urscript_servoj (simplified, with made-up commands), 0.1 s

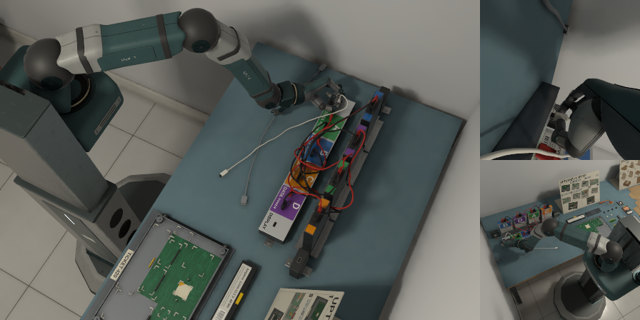R joints 51 82 79 -54 -70, 485 -567 47, 1 -91 -42, 100 -4 9, 0, tips 14 37 105, 19 56 107, 7 45 63. Torso joints 768. Base. Camera -371 -789 1431, 36 26 -89, 46 -88 -7
servoj([0.8904, 1.4320, 1.3741, -0.9442, -1.2217])
rq_move(255)
set_thumb([0.014, 0.037, 0.105])
set_index([0.019, 0.056, 0.107])
set_middle([0.007, 0.045, 0.063])
set_torso([0.768])
set_base([0.000, 0.000, 0.0000])

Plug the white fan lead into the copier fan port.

servoj([0.8905, 1.4486, 1.3610, -0.9423, -1.2257])
set_thumb([0.020, 0.057, 0.092])
set_index([0.023, 0.036, 0.093])
set_base([0.000, 0.000, 0.0006])
